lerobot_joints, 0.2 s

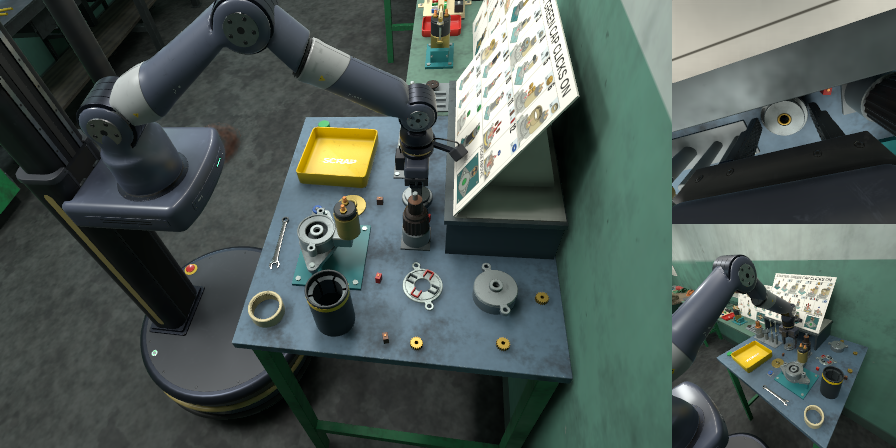R joints -6 67 55 -1 58 5, 650 57 24, 0 -1 -100, 1 -100 1, 70. Torso joints 529. Base. Camera 705 -661 793, -22 61 -76, 97 17 -14
{"j1.pos": -5.7, "j2.pos": 67.2, "j3.pos": 55.0, "j4.pos": -0.7, "j5.pos": 57.9, "j6.pos": 5.3, "grip.pos": 63, "t1.pos": 529.3, "forward.pos": 0.0, "left.pos": 0.0, "turn_left.pos": 0.0}

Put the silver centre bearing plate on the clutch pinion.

{"j1.pos": -5.7, "j2.pos": 67.3, "j3.pos": 54.8, "j4.pos": -0.7, "j5.pos": 58.1, "j6.pos": 5.3, "grip.pos": 46, "t1.pos": 529.3, "forward.pos": 0.0, "left.pos": -0.1, "turn_left.pos": 0.0}
